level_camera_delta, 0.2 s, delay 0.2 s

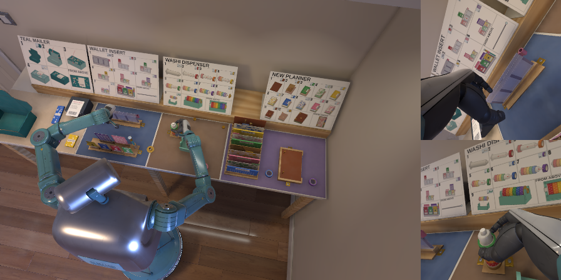R -212 1392 779, -77 58 28, 35 1 94, 22, tips 15 21 124, 16 71 125, 7 45 63. L -572 1316 797, -34 94 6, -18 0 -98, 34, tips 15 -13 125, 15 -80 126, 6 -44 74. Base. Camera 1482, 0 90 44, 100 0 0

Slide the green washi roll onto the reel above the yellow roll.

R500512500500500500501t500499500i500501500m500500500 L500500500500500500501t500500500i500500500m500500500 B500500500
